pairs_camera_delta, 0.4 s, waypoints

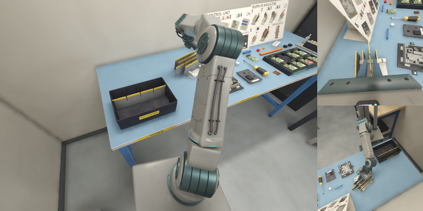R 237 -357 814, 52 15 84, 62 61 -49, 16. Camera 563, 0 -62 -78

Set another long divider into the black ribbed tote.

position x=+5 y=+3 z=+14 rotation rx=+0.3 ry=+0.0 rz=-0.2
